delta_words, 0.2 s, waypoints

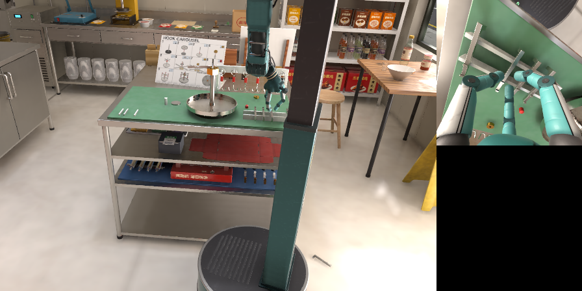R 292 685 1624, 0 100 0, -100 0 6, 22, tips 0 -19 153, 17 10 152, -17 10 152. Base. Camera 1558, 2 49 87, 100 -4 0

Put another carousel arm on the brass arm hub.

R down 8 near 1 tipaway 0 open 1t500500500i500501500m500500500 B500500500
